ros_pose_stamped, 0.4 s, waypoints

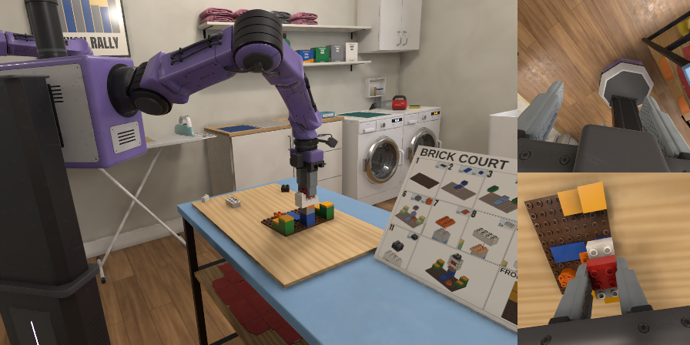R 280 -573 127, 0 0 -100, -68 -73 0, 31. L 478 292 387, 0 0 -100, 0 -100 0, 94. Camera -642 -679 444, 93 25 -27, 24 -97 -6
right_pose: {position: {x: 0.2802, y: -0.5725, z: 0.1266}, orientation: {x: -0.931, y: 0.365, z: 0.002, w: 0.000}}
right_gripper: {position: 0.0305}
left_pose: {position: {x: 0.4783, y: 0.2923, z: 0.3869}, orientation: {x: -1.000, y: 0.000, z: 0.000, w: 0.000}}
left_gripper: {position: 0.0940}

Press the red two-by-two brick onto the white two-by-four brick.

right_pose: {position: {x: 0.2773, y: -0.5722, z: 0.1230}, orientation: {x: -0.932, y: 0.361, z: 0.001, w: 0.000}}
right_gripper: {position: 0.0206}
left_pose: {position: {x: 0.4784, y: 0.2925, z: 0.3868}, orientation: {x: -1.000, y: 0.000, z: 0.000, w: 0.000}}
